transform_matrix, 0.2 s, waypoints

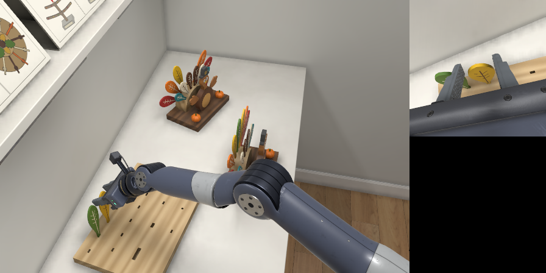R 836 -270 156, 76 -12 -64, -15 -99 0, 47. Base. Camera 382 425 1096, 16 -72 -68, -98 -21 0
matrix: 0.632 -0.150 0.761 0.836 -0.095 -0.989 -0.116 -0.270 0.769 0.001 -0.639 0.156; gripper: 0.047
base: 0.000 0.000 0.000

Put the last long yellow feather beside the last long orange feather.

matrix: 0.636 -0.150 0.757 0.836 -0.099 -0.989 -0.113 -0.271 0.765 -0.003 -0.644 0.135
